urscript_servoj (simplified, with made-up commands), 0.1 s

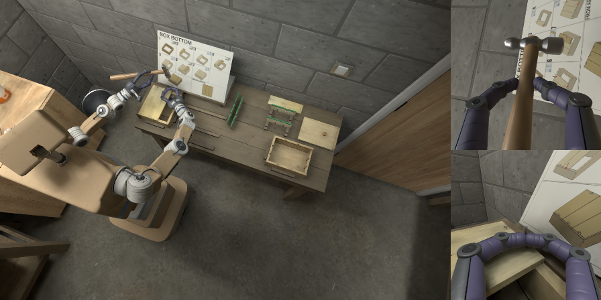R joints 51 7 -57 28 -12 40 126, 623 -45 84, 59 81 -2, 81 -59 0, 0, tips 0 -6 130, 0 6 130. L joints 24 -5 -27 84 -3 -4 12, 594 -7 247, 83 -51 21, 14 -19 -97, 15, tips 0 17 145, 0 -15 146. Torso joints 512. Base. Camera -14 -662 1385, 29 12 -95, 34 -94 -1
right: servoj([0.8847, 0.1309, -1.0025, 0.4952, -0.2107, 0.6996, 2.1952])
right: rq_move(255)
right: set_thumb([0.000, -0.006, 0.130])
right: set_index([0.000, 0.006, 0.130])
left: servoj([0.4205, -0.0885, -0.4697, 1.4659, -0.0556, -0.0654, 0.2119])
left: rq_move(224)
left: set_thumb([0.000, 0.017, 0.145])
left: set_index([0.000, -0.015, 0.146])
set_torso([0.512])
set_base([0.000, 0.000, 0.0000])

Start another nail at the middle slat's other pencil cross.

right: servoj([0.8843, 0.1314, -1.0021, 0.4962, -0.2109, 0.6991, 2.1950])
right: set_thumb([0.000, -0.004, 0.128])
right: set_index([0.000, 0.000, 0.127])
left: servoj([0.4204, -0.0890, -0.4689, 1.4653, -0.0554, -0.0586, 0.2138])
left: rq_move(254)
left: set_thumb([0.000, -0.010, 0.131])
left: set_index([0.000, 0.021, 0.123])
set_base([0.000, 0.000, -0.0001])
